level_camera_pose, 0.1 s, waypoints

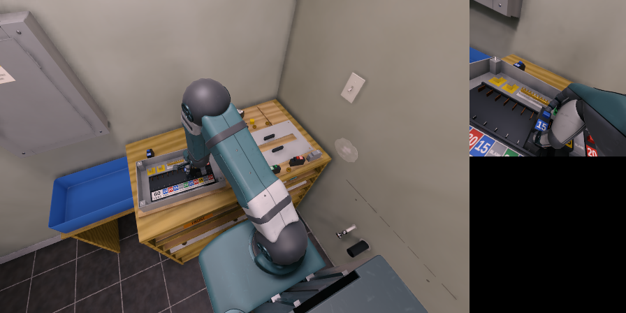R -240 780 507, -28 96 -9, -28 1 96, 27, tips 14 17 124, 15 73 125, 6 45 63. Base. Head -24 54. Camera 871, 0 81 59, 100 0 0
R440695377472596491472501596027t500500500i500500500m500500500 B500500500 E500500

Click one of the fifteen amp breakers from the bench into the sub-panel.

R440695376472596491472501596011t502513498i501489498
